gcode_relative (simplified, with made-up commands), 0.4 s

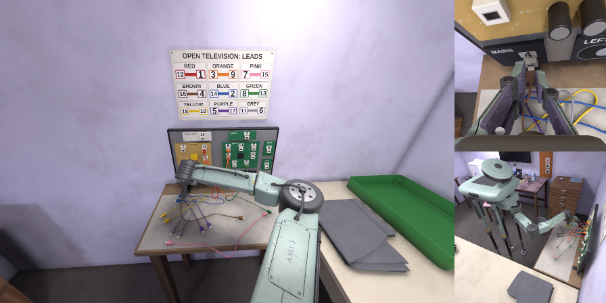R 867 159 89, 68 19 -70, 2 -97 -24, 13. Base. Head -3 27. Camera 247 -5 566, 89 -5 -45, -5 -100 0

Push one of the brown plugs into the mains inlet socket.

G91 G1 X4.7 Y0.0 Z-0.1 A0.0 B0.0 C0.0 S0.0
